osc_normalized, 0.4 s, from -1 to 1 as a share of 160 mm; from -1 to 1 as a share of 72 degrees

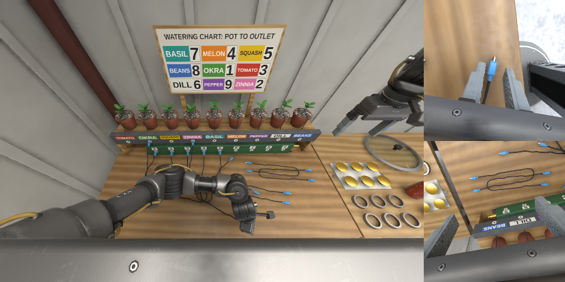R 429 -465 441, 0 0 -100, 0 100 0, 110. L 223 -182 52, -12 -33 -94, -94 34 0, 27. Base. Head 0 52. Camera 125 0 782, 62 0 -79, 0 -100 0

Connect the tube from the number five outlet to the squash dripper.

[0.000, 0.000, 0.000, 0.000, 0.000, 0.000, -1.00, 0.000, 0.001, -0.044, 0.000, 0.000, -0.004, 0.52, 0.000, 0.000, 0.000, 0.000, 0.000]
